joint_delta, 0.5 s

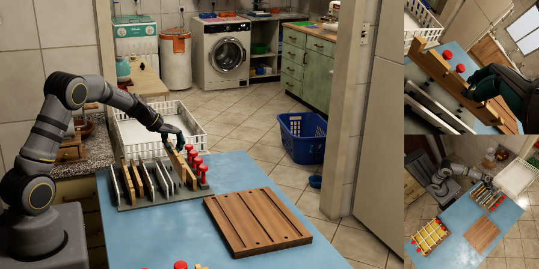R joints -36 29 8 93 -55 39 81, 503 310 124, 9 0 -100, 100 -1 9, 8, tips 13 29 104, 20 50 105, 5 50 106. Torso joints 578. Base. Camera 190 -1015 752, 28 88 -39, 95 -31 -2

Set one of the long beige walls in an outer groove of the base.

R645473502474583446296492t500504499i500499499m500498499 B500500500
